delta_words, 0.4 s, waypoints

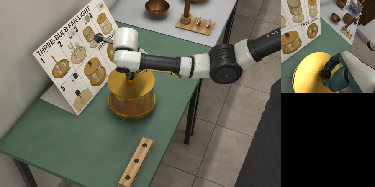R -46 934 932, -8 98 -16, 34 18 92, 18, tips 13 28 124, 24 60 124, 6 63 125, -10 42 56, -22 41 51. Base. Camera 1115, -1 75 66, 100 1 0

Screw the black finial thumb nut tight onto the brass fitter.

R right 1 up 1 away 1 cw 18 tipright 1 close 15t505529490i497489497m499487494r500500500l500500500 B500500500
